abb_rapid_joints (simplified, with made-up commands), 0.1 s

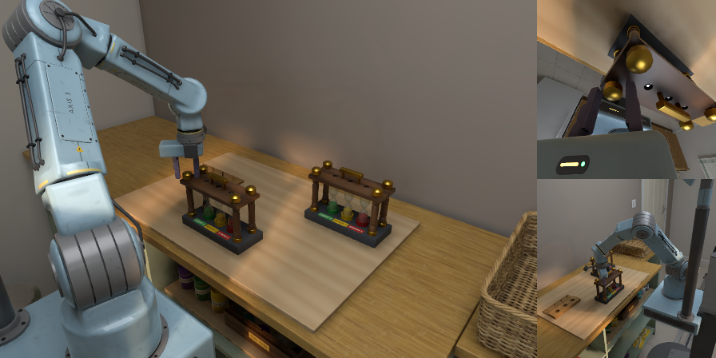R joints -76 40 -61 115 28 62 106, 435 236 166, -1 0 -100, 73 -68 -1, 36. Torso joints 570. Base. Camera -135 -514 614, 67 59 -45, 65 -76 -1
MoveAbsJ [-75.6,39.8,-61.3,115.0,27.8,62.5,106.2], v10, fine, tool0;
g_MoveTo 36.0;
Set_torso [570.3];
Set_base [0.0,0.0,0.0];

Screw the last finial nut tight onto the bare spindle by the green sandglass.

MoveAbsJ [-70.7,36.0,-52.5,113.6,22.2,58.1,86.3], v400, fine, tool0;
Set_base [0.0,0.1,0.0];
